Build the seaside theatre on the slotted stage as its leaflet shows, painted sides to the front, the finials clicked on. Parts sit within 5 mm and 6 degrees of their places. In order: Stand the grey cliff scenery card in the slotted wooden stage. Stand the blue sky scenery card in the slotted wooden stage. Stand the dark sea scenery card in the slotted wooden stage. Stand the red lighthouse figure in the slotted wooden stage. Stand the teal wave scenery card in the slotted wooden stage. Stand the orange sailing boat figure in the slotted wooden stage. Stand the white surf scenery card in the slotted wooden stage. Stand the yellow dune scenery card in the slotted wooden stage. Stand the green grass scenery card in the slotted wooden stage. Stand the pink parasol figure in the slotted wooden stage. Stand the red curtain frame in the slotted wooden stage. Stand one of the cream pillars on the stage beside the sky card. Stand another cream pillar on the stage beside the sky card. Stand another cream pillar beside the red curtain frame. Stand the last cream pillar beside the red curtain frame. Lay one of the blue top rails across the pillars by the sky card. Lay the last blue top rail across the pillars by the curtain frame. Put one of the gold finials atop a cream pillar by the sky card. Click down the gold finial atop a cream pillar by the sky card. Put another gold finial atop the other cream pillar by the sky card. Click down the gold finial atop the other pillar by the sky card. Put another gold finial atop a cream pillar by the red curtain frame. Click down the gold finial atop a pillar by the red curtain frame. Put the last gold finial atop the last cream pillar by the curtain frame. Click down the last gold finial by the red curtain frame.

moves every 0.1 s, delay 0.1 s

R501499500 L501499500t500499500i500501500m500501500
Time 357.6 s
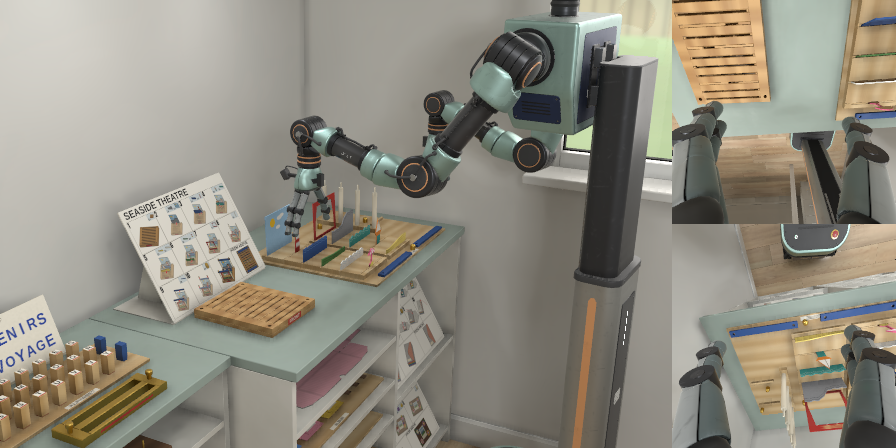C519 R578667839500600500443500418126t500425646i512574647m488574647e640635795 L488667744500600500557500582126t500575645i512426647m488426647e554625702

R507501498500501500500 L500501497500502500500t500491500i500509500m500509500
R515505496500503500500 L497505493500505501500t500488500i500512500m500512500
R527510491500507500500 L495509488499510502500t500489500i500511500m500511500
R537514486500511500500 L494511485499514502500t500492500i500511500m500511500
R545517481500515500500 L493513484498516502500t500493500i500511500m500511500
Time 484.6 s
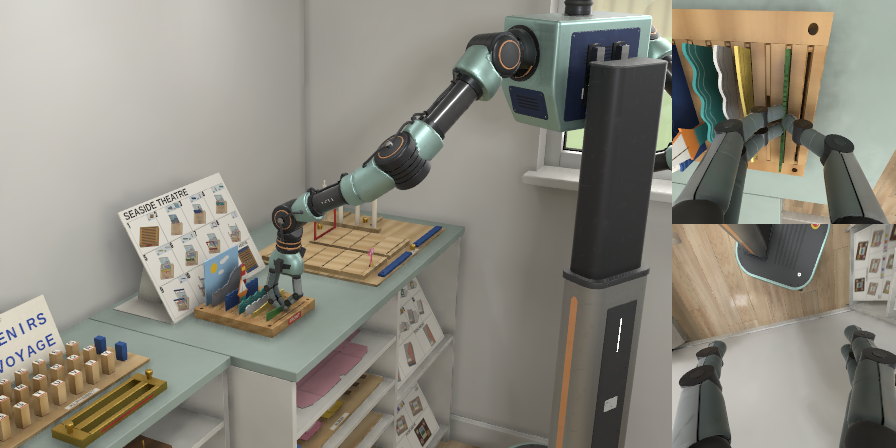C519 R692703785500600500421500561126t500425646i512574647m488574647e734607729 L472710713490599506587512452000t500507645i512493646m488493647e540611681

Lt500502500i500498500m500498500
Lt500503499i500497499m500497499
Lt500504500i500496500m500496500
Lt500508501i500494500m500494500
Lt500509501i500496500m500496500
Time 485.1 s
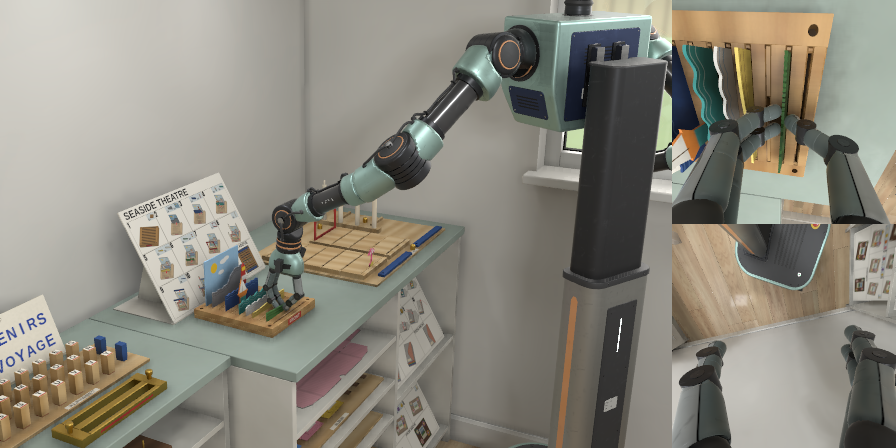C519 R692703785500600500421500561126t500425646i512574647m488574647e734607729 L472710713490599506587512452006t500510644i512487647m488487647e540611681

Lt500509501
Lt500508501
L501497499t500506502
L500489499
L501481501t500499501
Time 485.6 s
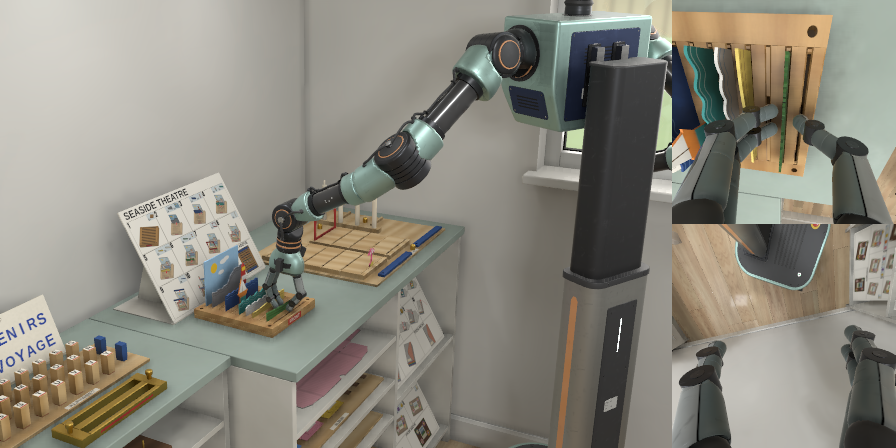C519 R692703785500600500421500561126t500425646i512574647m488574647e734607729 L472708713490599506587512452018t500520646i512485646m488485647e540610680

L506481507t500496500
L512486514
L519490526
L526493535500499499500
L530495541
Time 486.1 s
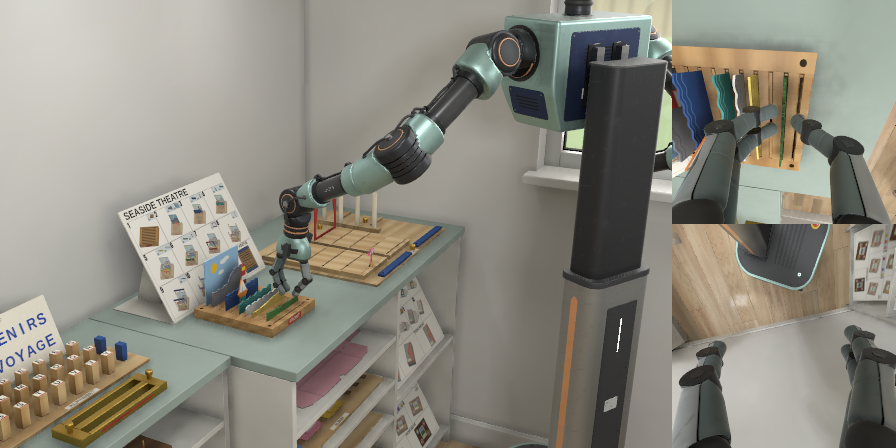C519 R692703785500600500421500561126t500425646i512574647m488574647e734607729 L479702722490599506587511452014t500516646i512485646m488485647e541608675

L531495543
L532494544
L533494544
L532494542
L532493543500499500500
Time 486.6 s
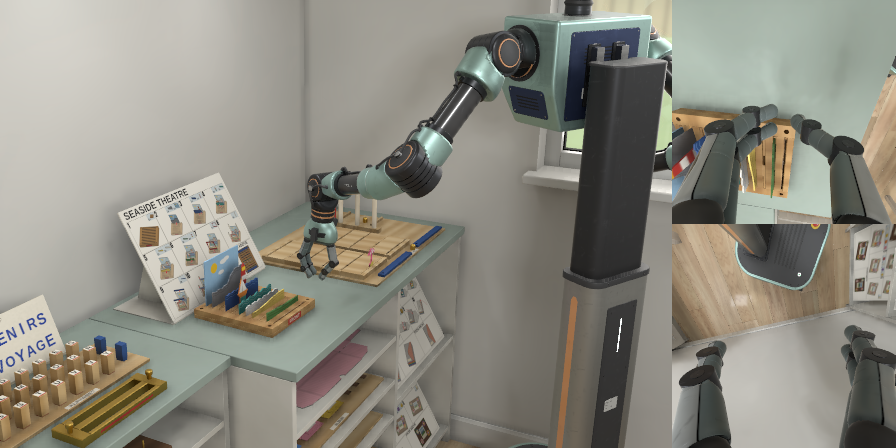C519 R692703785500600500421500561126t500425646i512574647m488574647e734607729 L495700744490599506587511453014t500516646i512485646m488485647e548618681

L532493543
L532494543
L532494543
L532493544
L532493543499499500500
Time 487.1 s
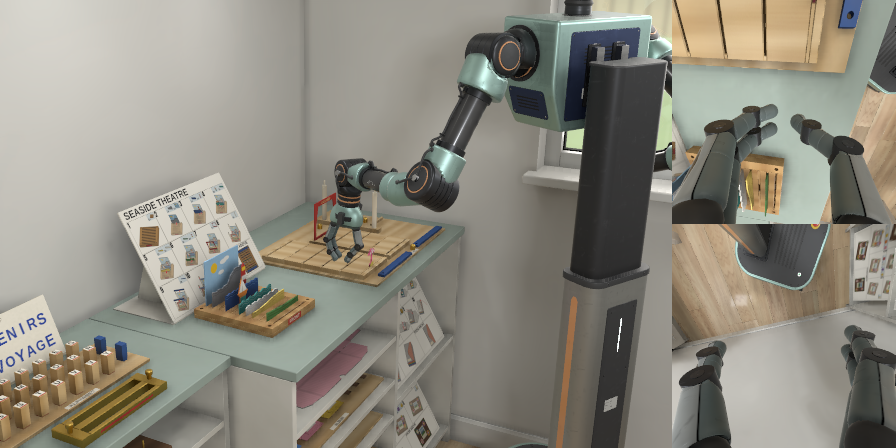C519 R692703785500600500421500561126t500425646i512574647m488574647e734607729 L512696767490599506588511454014t500516646i512485646m488485647e561631697

L532494543
L532494543
L529494539
L524495531
L518496522
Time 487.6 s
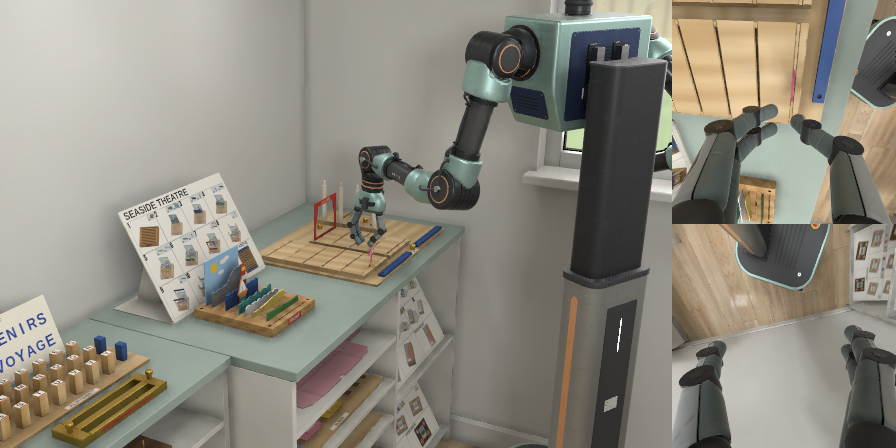C519 R692703786500600500421500561126t500425646i512574647m488574647e734607729 L527694788490599504588511454014t500516646i512485646m488485647e576638718

L510498512
L504499505
hold
hold
hold
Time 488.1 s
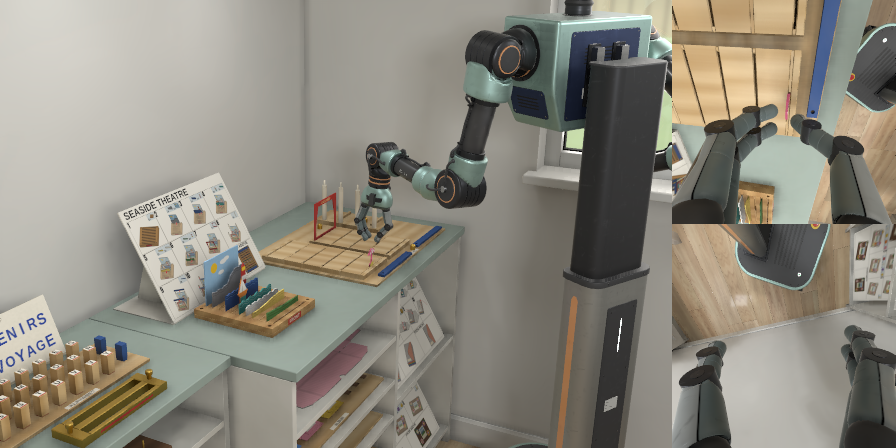C519 R692703786500600500421500561126t500425646i512574647m488574647e734607729 L530693791490599505588511454014t500516646i512485646m488485647e578638722

hold
hold
hold
L500500499
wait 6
L500505499t500501500m500499500
L500511499500500499500
L500517499
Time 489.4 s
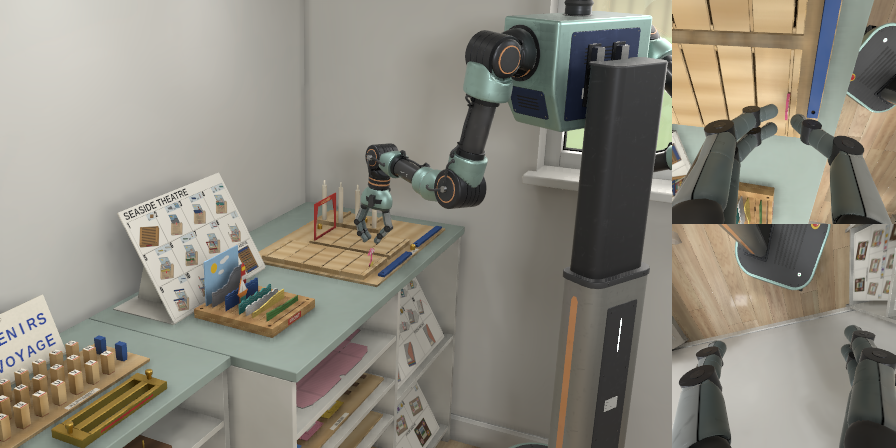C519 R692703786500600500421500561126t500425646i512574647m488574647e734607729 L530696791491599504588510454015t500517646i512485646m488485647e578638721

L500519499
L501516499
L501511500
L500506500
L500501500
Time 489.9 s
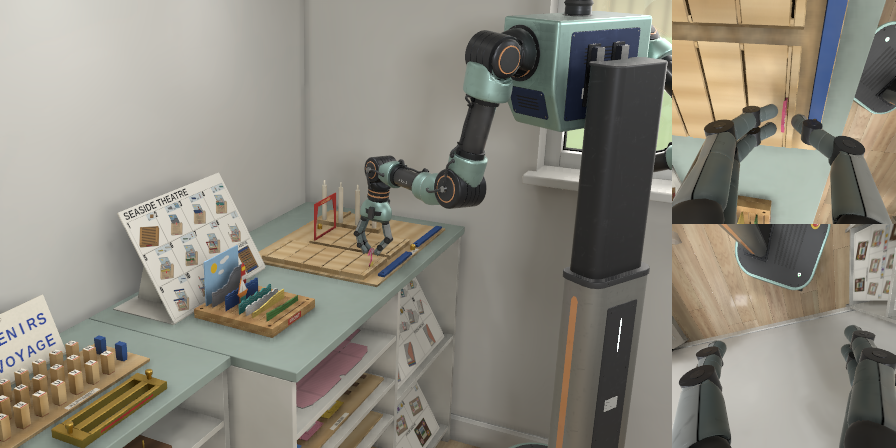C519 R692703786500600500421500561126t500425646i512574647m488574647e734607729 L530703791491600504588510454015t500517646i512485646m488484647e578638722

L500499499
hold
Lt500495500i500503501m500505500
Lt500494500i500504501
Lt500494500i500505500m500505500
Lt500494500i500506500m500506500
Lt500494500i500506500m500505500
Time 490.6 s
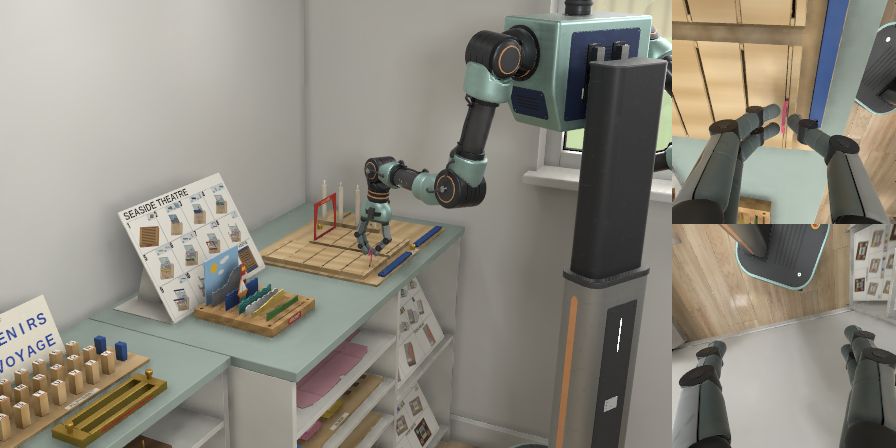C519 R692703786500600500421500561126t500425646i512574647m488574647e734607729 L530703791491599505588510454005t500511646i512489647m488489647e578638722

Li500506500m500506500
Lt500493496i500505497m500505497
Lt500481489i500514492m500514492
Lt500471480i500522487m500522487
Lt500470479i500524486m500524486
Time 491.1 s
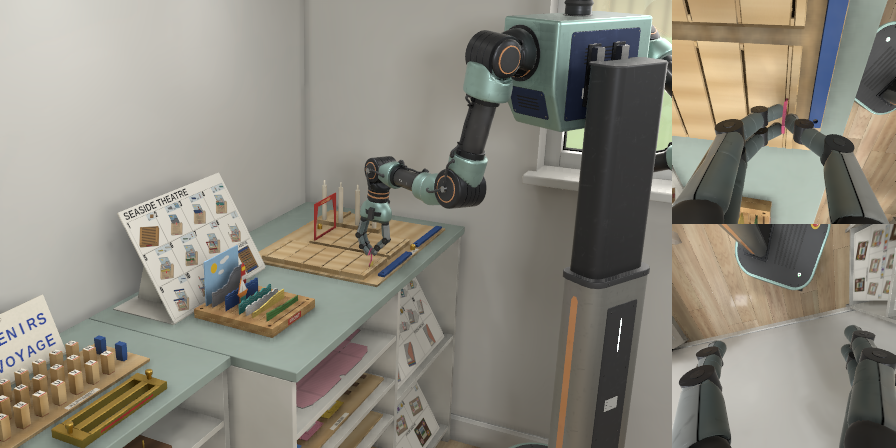C519 R692703786500600500421500561126t500425646i512574647m488574647e734607729 L530703791491599505588510454000t500507645i512493646m488493646e578638722

Li500524486
hold
hold
L500495500t500471481
L500490500
L500482500
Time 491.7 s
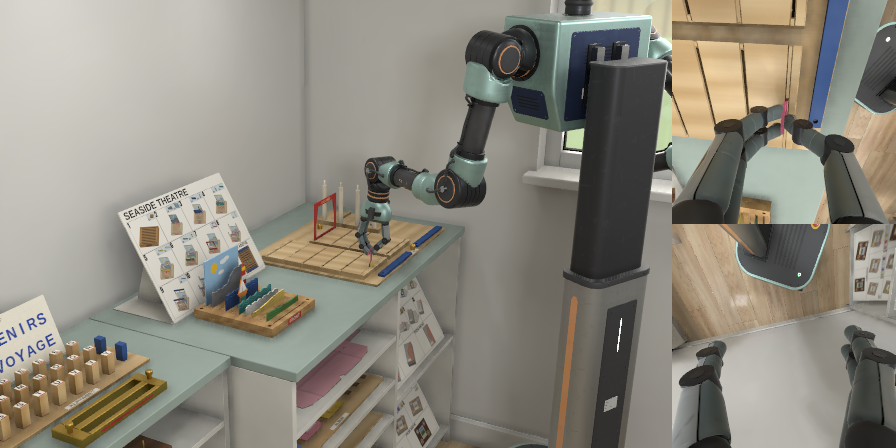C519 R692703786500600500421500561126t500425646i512574647m488574647e734607729 L530702791491600504588510454000t500506644i512493646m488493646e578638722

L500478498
L496480494
L490486487
L480490477
L472492467
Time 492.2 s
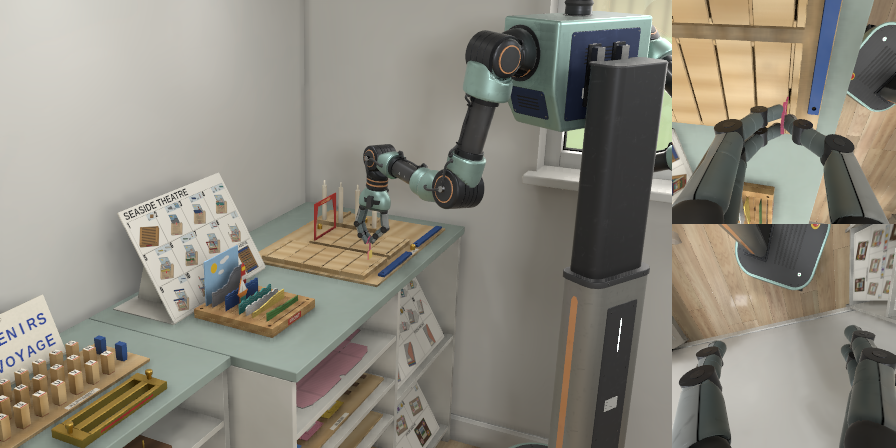C519 R693703786500600500421500561126t500425646i512574647m488574647e734607729 L527693787491599505588510454000t500506644i512493646m488493646e573637716

L467493462
L466494459500501500500
L466493460
L467492460
L466492459
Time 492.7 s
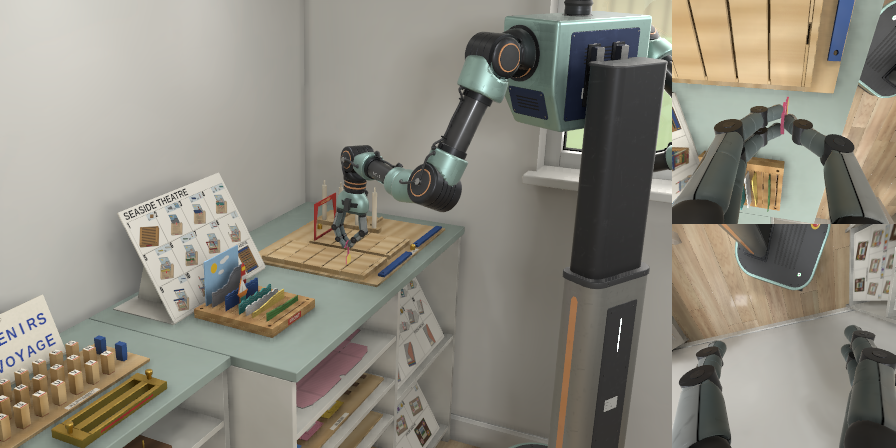C519 R692703785500600500421500561126t500425646i512574647m488574647e734607729 L509690767491599505588510453000t500506644i512493646m488493646e555628695

L467493460
L465493458500501500500
L466493460
L467494460
L466495459
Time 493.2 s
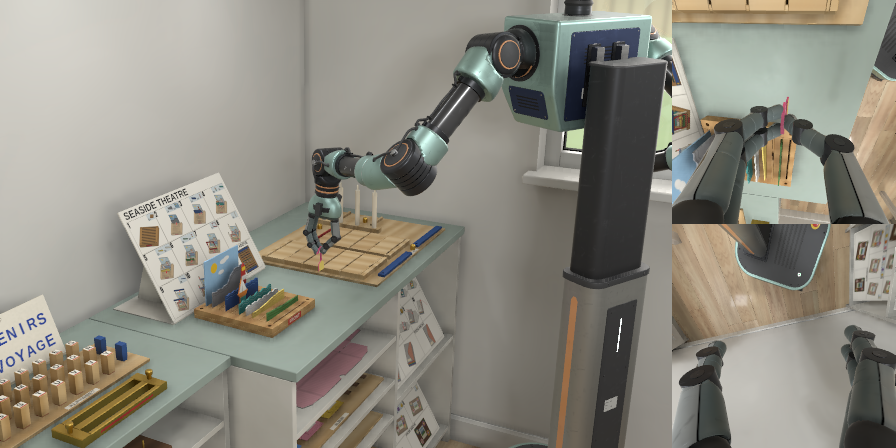C519 R692703785500600500421500561126t500425646i512574647m488574647e734607729 L491687746491599505588510453000t500506644i512493646m488493646e540609679

L467498459
L467502459
L470510460500501500500
L473516464
L480519472
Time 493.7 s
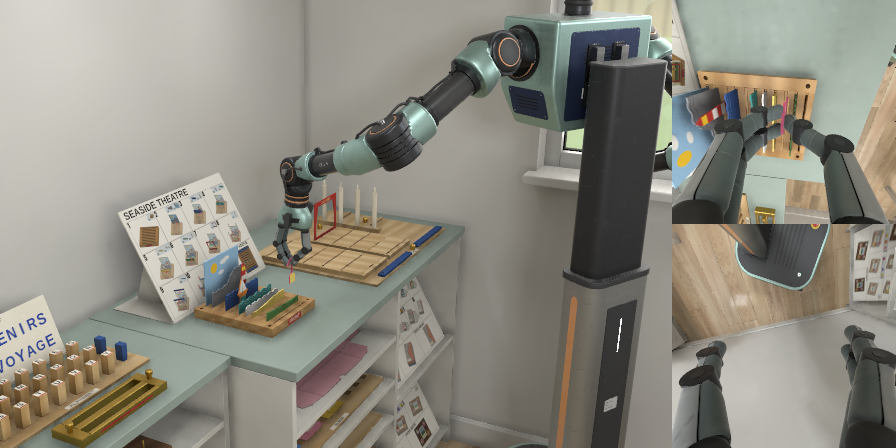C519 R692703785500600500421500561126t500425646i512574647m488574647e734607729 L474689725492600505587510452000t500506644i512493646m488493646e535600675

L488517481500500501500
L495511490
L499504496
hold
hold
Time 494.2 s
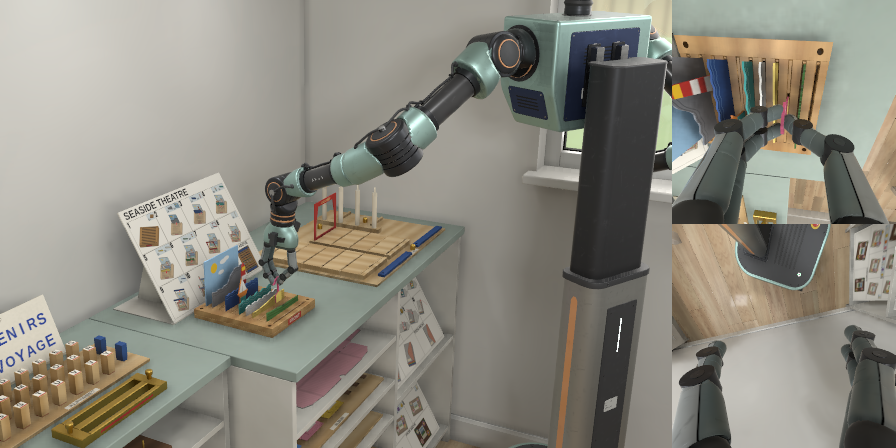C519 R692703785500600500421500561126t500425646i512574647m488574647e734607729 L469695717491599505587510452000t500506644i512493646m488493646e536603677

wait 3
L501498501
hold
L502498501
Lt500472482i500525486m500525486
hold
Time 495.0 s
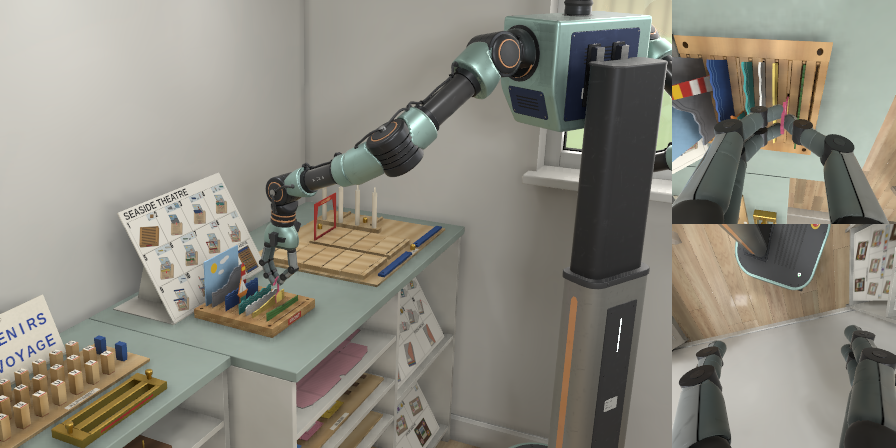C519 R692703785500600500421500561126t500425646i512574647m488574647e734607729 L469695718491599505587510452000t500506645i512493646m488493646e536603677

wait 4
L501500500
L501502500500498501500
L501504500
L501505500499499501500
L501505501
L501505501
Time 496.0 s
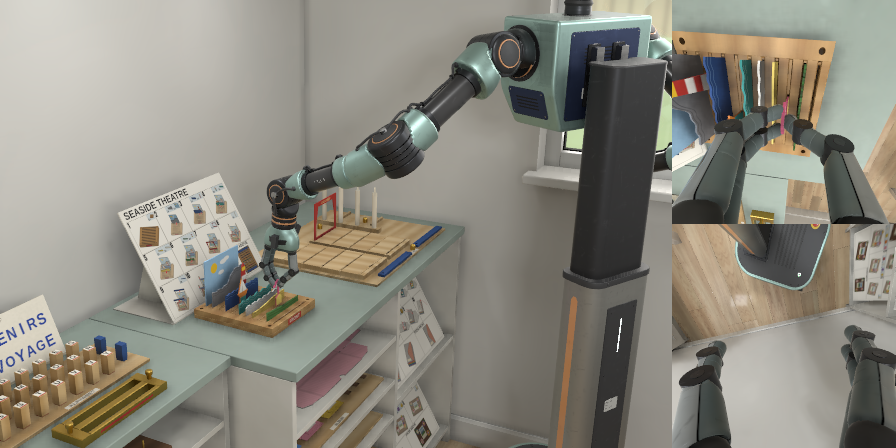C519 R692703785500600500421500561126t500425646i512574647m488574647e734607729 L469697717490599504588511454000t500506645i512493646m488493646e537605678

L501505500
L501505500
L501504501
L501505500
L501505500
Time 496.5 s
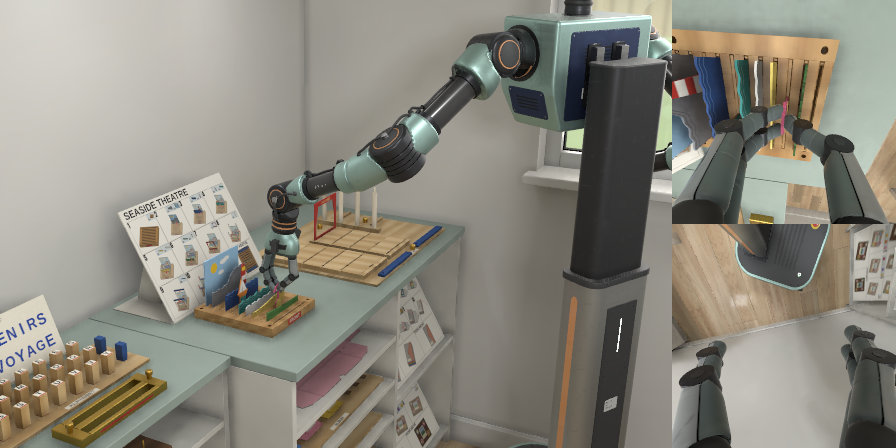C519 R692703785500600500421500561126t500425646i512574647m488574647e734607729 L469700718490599504588511454000t500506645i512493646m488493646e537608680

L501505500
L501503500
hold
hold
Lt500478487i500520489m500519490
